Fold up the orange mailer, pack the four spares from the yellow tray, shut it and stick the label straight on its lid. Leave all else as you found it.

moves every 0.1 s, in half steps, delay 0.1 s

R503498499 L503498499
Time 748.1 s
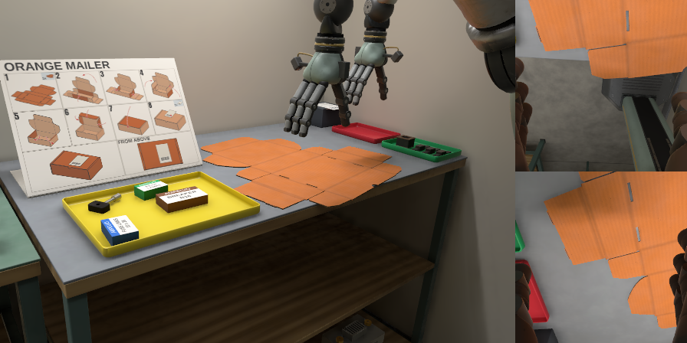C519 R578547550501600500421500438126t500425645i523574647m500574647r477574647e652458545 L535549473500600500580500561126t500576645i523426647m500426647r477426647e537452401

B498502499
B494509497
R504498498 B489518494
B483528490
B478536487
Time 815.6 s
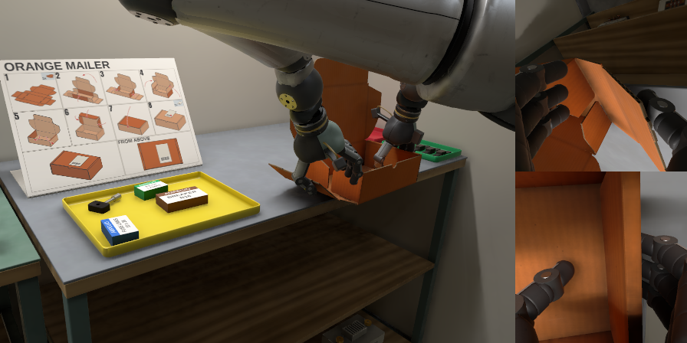C519 R588587516492596528575487565050t500466645i523534646m500534646r477533646e659484484 L540570450536582545409540500063t500543645i523462647m500462647r477463646e478489357

L526476492541574545500t500499500e503480495
L521486496540576546500t500498500e503488499
L518494501537574547500t500497500e504490509
L517500507536574549500e504490516
L512506516537576552500t500496500e506488522
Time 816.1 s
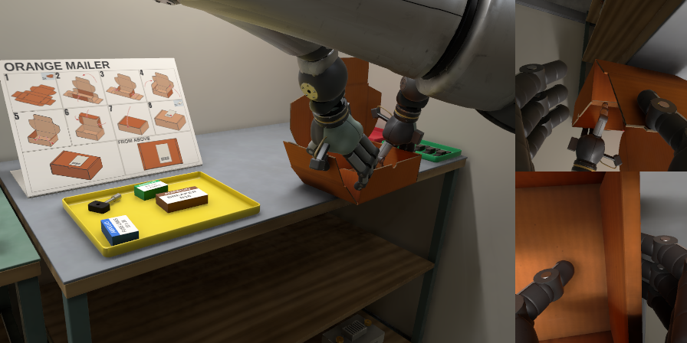C519 R588587516492596528575487565050t500466645i523534646m500534646r477533646e659484484 L545566450532580551427487567063t500542644i523462647m500462647r477463646e479485358

L511512525536578553500i500501500m500501500
L512514535538580554500i500502500r500501500
L513516542540584551500t500493500i500505500m500504500r500504500e502526533
L511516548539588548500t500488498i500507499m500507499r500507499
L512516551537588544500t500482497i500510499m500511499r500511499
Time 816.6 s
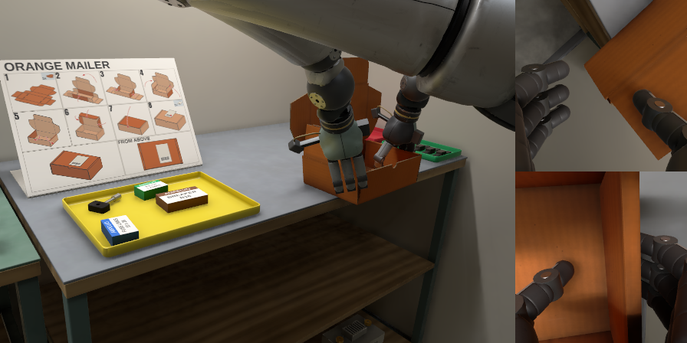C519 R588587516492596528575487565050t500466644i523534646m500534646r477533646e659484484 L548570459533577555508440580053t500535644i523466647m500465646r477466646e480487366

L518512557533586542500t500484497i500510499m500510499r500510499
L524512555516572540500t500504502i500499501m500500501r500499501e536474581
L533518551493548540500t500514505i500496501r500496501e564450613
L533526542476524542500i500497501m500498501r500497501e588440627
L525522524466506543500t500514504e602442619
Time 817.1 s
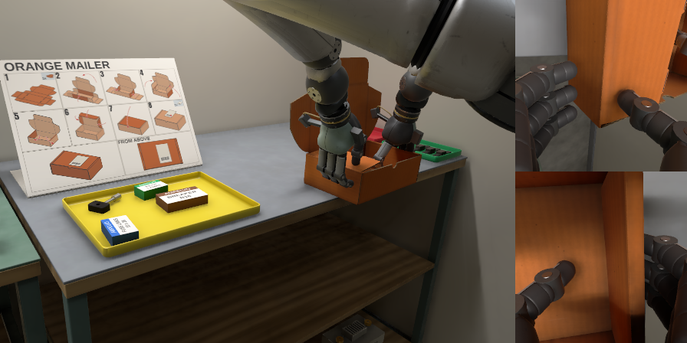C519 R588587516492595528575487565050t500467644i523534646m500534646r477533646e659485484 L554574472531586539568451554043t500530644i523469647m500469647r477469646e492479390

L512516507467496541500t500503501i500504500m500504500r500504500
L504512500472494537500t500495499i500502499m500502499r500501499
L498516499475494532500t500491498i500502499m500502499r500502499
L498524499476494530500i500501499
L497532501474494533500t500493499i500501500r500501500
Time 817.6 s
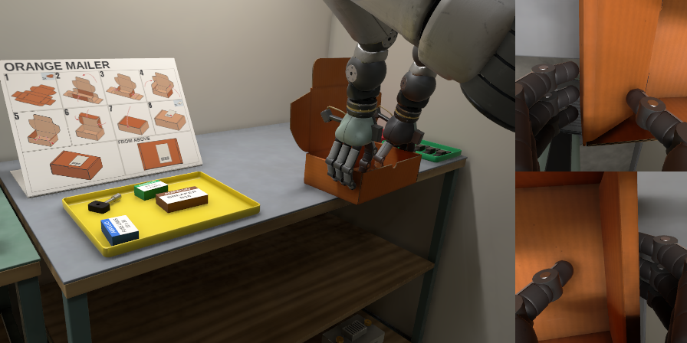C519 R588587516491596528575487565051t500465644i523534646m500534646r477533646e659484484 L555579473501599514576490565040t500530644i523472646m500473646r477472646e516471411

L496538502469494538500i500501500m500501500
L499530502474494533500t500496500i500502500r500501500
L500514500487496518500m500502500r500502500
Rt500488502 L497504498t500497500i500502500m500502500
Lt500497500i500502500m500502500r500502500
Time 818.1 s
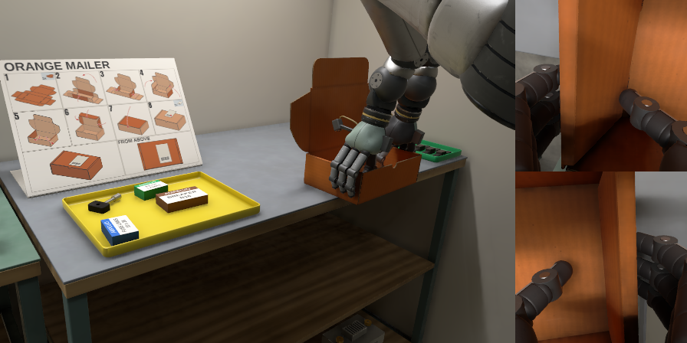C519 R588587516491596528575488565052t500464644i523534646m500534646r477533646e659484484 L555585473480598496573517567034t500526644i523474646m500474646r477473646e536474423

Li500502500m500502500r500502500
hold
Rt500488502 Lt500496499i500502500m500502500r500502500
hold
Rt500489502 L497502498497500498500
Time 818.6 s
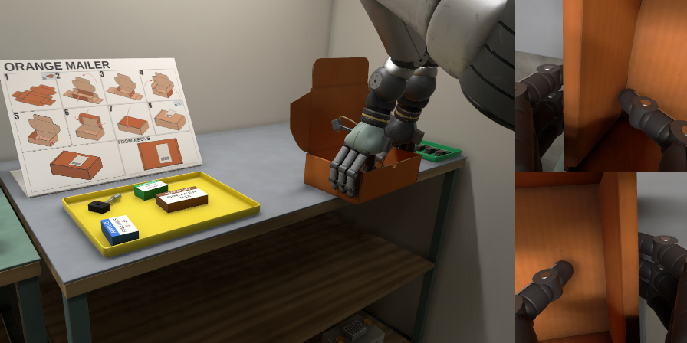C519 R588587516491596528575488565051t500465645i523534646m500534646r477533646e659484484 L555585473480598497573517567030t500525644i523477646m500477646r477476646e536474423

L495504497492500498500i500501500m500501500r500501500
hold
hold
L497502498498500499500t500496500
hold
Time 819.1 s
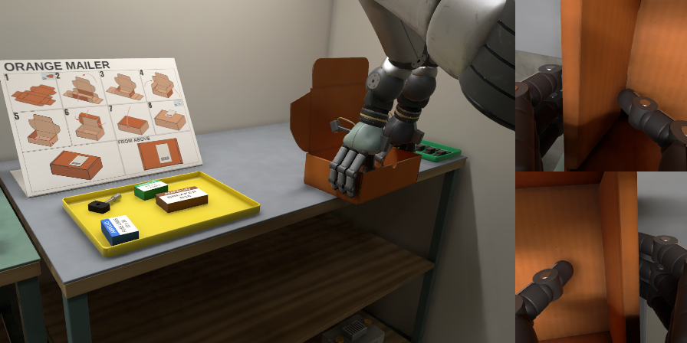C519 R588587516491596528575488565051t500465645i523534646m500534646r477533646e659484484 L555585473481598493573519566029t500524644i523477646m500478646r477477646e536475423

L494502494506500494500m500501500
Rt500490502 L491504492512500486500
L489504491515502481500
L490504490516502479500
L490502490517502478500
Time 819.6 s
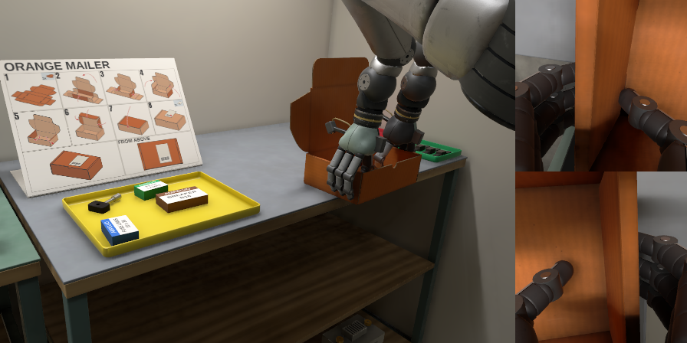C519 R588587516491596528575488565051t500465645i523534646m500534646r477533646e659484484 L554585472495600506575500566030t500525645i523478646m500478646r477477646e523474417

L490502490518502476500i500501500r500501500
L492502491519502474500t500494498
L492500491519504474500t500492498i500502500m500502500r500502500e424512444
L492498491518504476500t500490497i500502500r500503500
L493496492517502478500t500489497i500503500m500502500
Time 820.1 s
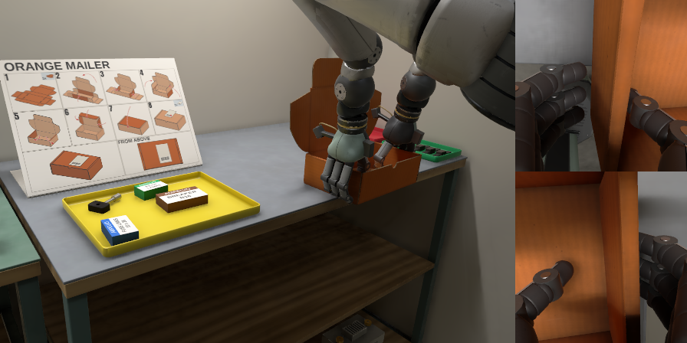C519 R588587516491596528575488565051t500465645i523534646m500534646r477533646e659484484 L553585471515596522574474562029t500526645i523479646m500480646r477478646e503477404

L494498494512500486500t500488497m500503500r500503500
L496498495506500494500t500487496i500503499r500503499
Lt500486495i500503499m500503499r500503499
Lt500486495i500504499m500504499r500503499
Rt500491501 Lt500485495r500503500
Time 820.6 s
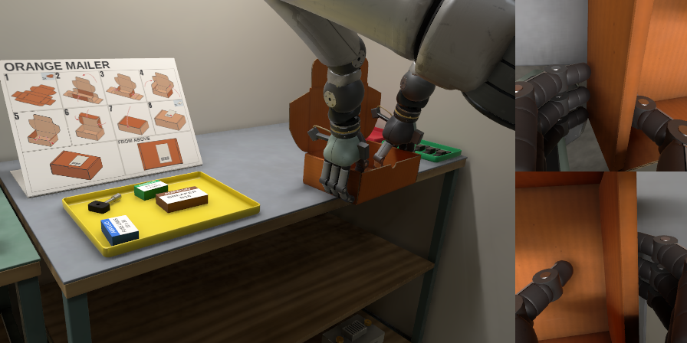C519 R588587516491596528575488565052t500464644i523534646m500534646r477533646e659484484 L553585471521594528572466560022t500523645i523483645m500483645r477483645e499480399

Lt500485495i500503499r500503500
Lt500487496
R504524498t500492502 L500498500493500508500t500495499i500501500m500501500r500501500
L504496505486498517500t500501500i500499500m500499500r500499500
L509496508481498521500
Rt500492502 L510498510480498523500t500502500i500499500m500499500r500498500
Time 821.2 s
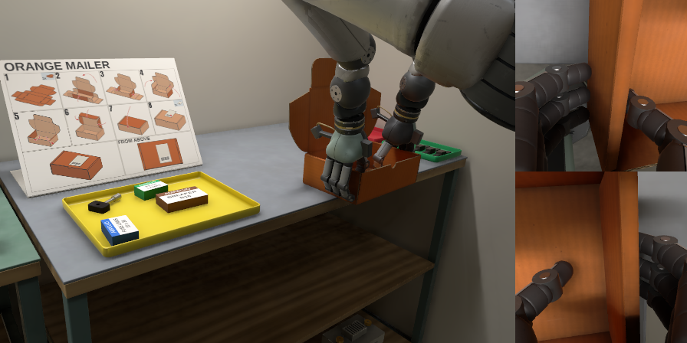C519 R588587516491596528575487565051t500465644i523534646m500534646r477533646e659484484 L553584471512597519574479564025t500524645i523482645m500482646r477482645e507476406

Rt500492503 L510502510478498526500i500499500m500499500
L508504509476498530500t500503500i500498500m500498500r500498499
L507504508474496533500m500499499
L507504508475496532500t500497499m500501500r500499500
L502502504484498521500t500485496i500506499m500507499r500506500
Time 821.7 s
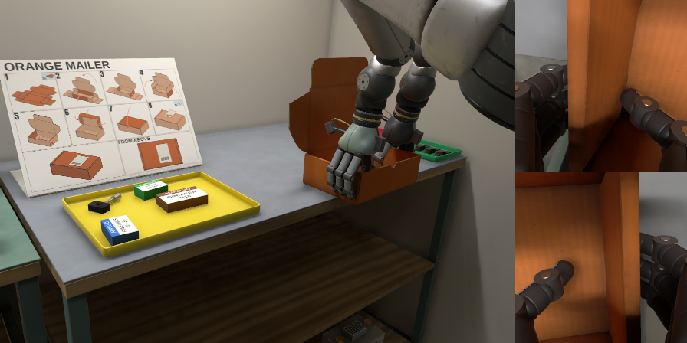C519 R588587516491596528575488565051t500465645i523534646m500534646r477533646e659484484 L555586472485599495573514567032t500527645i523478646m500478646r477478645e533475422

L498500499t500475491i500512497m500512497r500512498
Lt500474489i500516495m500516495r500516495
Lt500478490i500515495m500515495r500515495
Lt500478491i500515495m500516495r500515495
Li500515495m500515495r500515495
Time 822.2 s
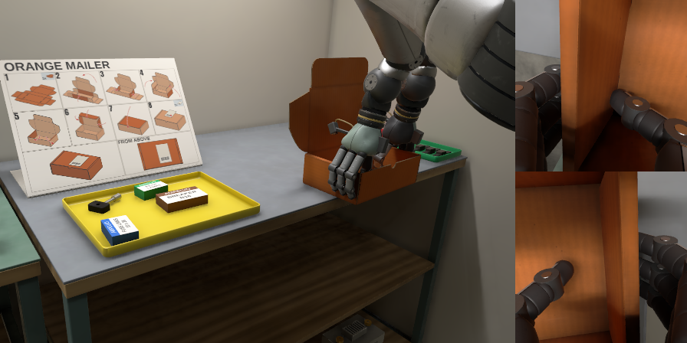C519 R588587516491596528575488565051t500466645i523534646m500534646r477533646e659484484 L554586472481598492572519566011t500512641i523484645m500484645r477484645e536476423

L502498501506502494500t500484493i500514495m500515495
L500498500512502486500t500486494i500514496m500515495r500514496
L498498499516502479500i500514496m500514495r500514496
L498498499517504478500t500488495m500514495
Rt500491501 L499500497520504477500t500487494i500513495e427498458
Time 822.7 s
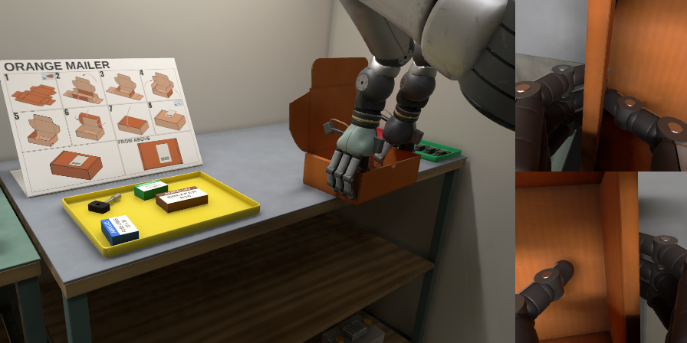C519 R588587516491596528575488565051t500466645i523534646m500534646r477533646e659484484 L553585471493600503575504566004t500510642i523489645m500489645r477488645e523474417

L499500497522502474500t500486493
L499502497520502473500
L499502497520504473500
L500500496521504475500t500483491i500510496m500510496r500510496
L500498496520502477500
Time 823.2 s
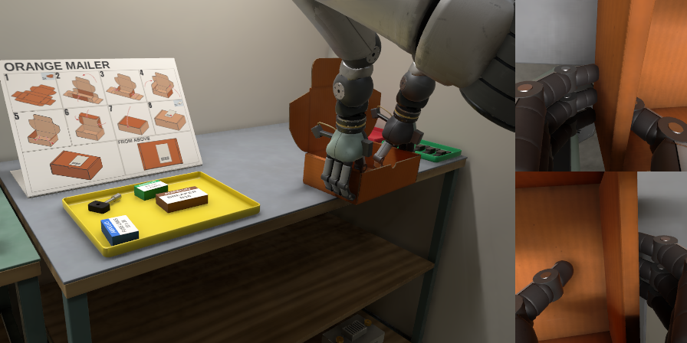C519 R588587516491596528575488565051t500465644i523534646m500534646r477533646e659485484 L552585470515596522574474563005t500513643i523490644m500490644r477490644e503478403

hold
L503498499504500493500
Li500508497r500508497
hold
Rt500492502
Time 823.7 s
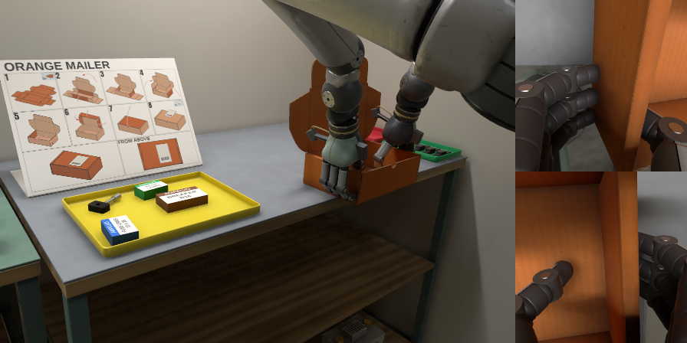C519 R588587516491596528575488565051t500465644i523534646m500534646r477533646e659484484 L552585470521594527572466561005t500513644i523491644m500491644r477491644e498480399

hold
L504498500500500500500t500484492i500507498m500507498r500506498
L505496503490500513500t500494497i500503499m500503499r500502499
L506496506480498527500t500501500i500499500m500499500r500499500
L506496506482496531500
L503496506492496530500t500501500i500499500m500499500r500499500
L499498506498498531500t500501500
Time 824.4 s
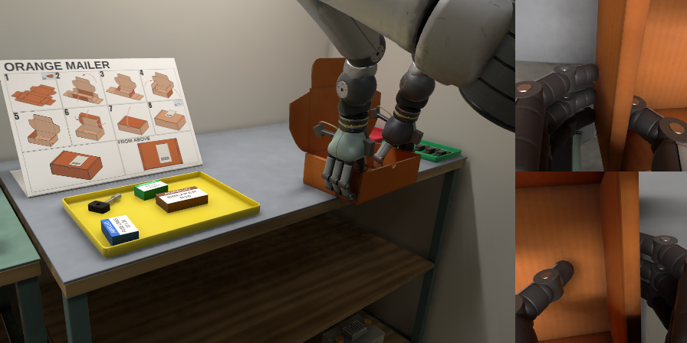C519 R588587516491596528575488565051t500465644i523534646m500534646r477533646e659484484 L553585470500599516575489565009t500515644i523488645m500488645r477488644e513474410

L495498509503498532500t500503500i500498500m500498500r500498500e567482536
Rt500492503 L484492521515496530500t500506500i500494500m500494500r500494500e553480524
L468488535529496530500t500503500i500496501m500497501r500497501e531492514
Rt500492503 L463486541538498531500t500504500i500495501m500495501r500495501e524502514
L465486540538500531500t500501501i500497502m500497502r500497502
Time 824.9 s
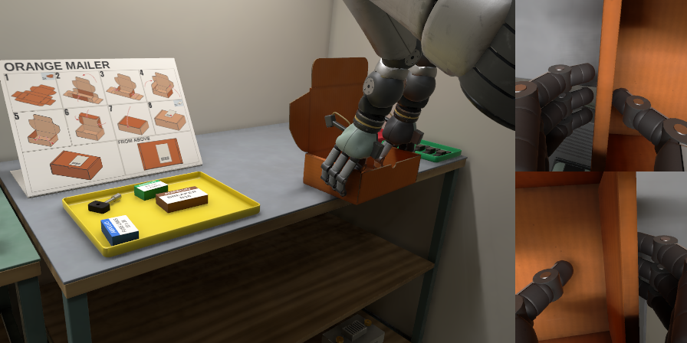C519 R588587516491596528575488565051t500465645i523534646m500534646r477533646e659484484 L547583476474592529574500567017t500519644i523484645m500484645r477485645e525471417

L470488536538500531500t500501501
L476490530538500531500i500499501m500499501e532528525
L482494524534500529500r500499500e532536528
L485500519528500523500t500495498i500503499m500503499r500502499e538532526
Rt500492501 L490508513517502514500t500499500i500501500m500501500r500501500
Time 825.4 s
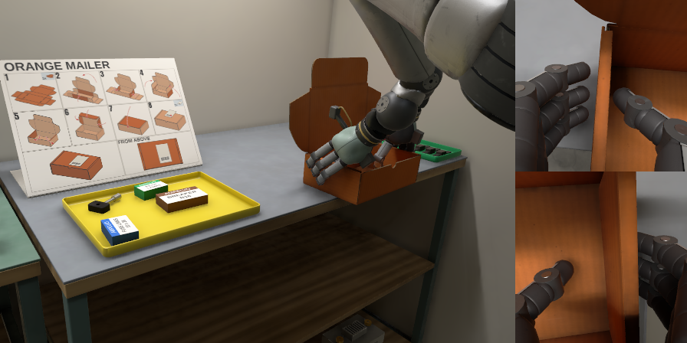C519 R588587516491596528575488565051t500465645i523534646m500534646r477533646e659484484 L540580485451568555574499567021t500520645i523482647m500482647r477482646e534477423

L498516503t500496500i500504500m500504500r500504500
L500520500t500497501i500504500m500504500r500503501
L498520499i500505500m500505500r500504500
L498518499t500496500i500505500m500505500r500504500
Lt500495500i500505500m500505500r500505500
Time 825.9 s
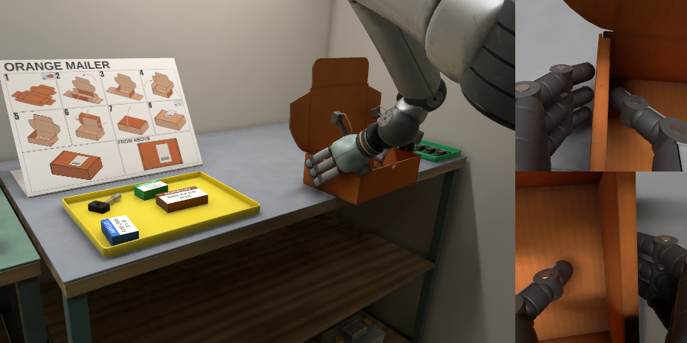C519 R588587516491595528575488565051t500465645i523534646m500534646r477533646e659485484 L539582486450565557574499567011t500515645i523487647m500487647r477486646e535479424

Lt500495500i500499500m500500499
Lt500495500i500499500m500499500r500499500
Lt500494497i500505498m500505498r500504498
Lt500485492i500511496m500512496r500509496
Lt500477486i500516493m500517493r500516493
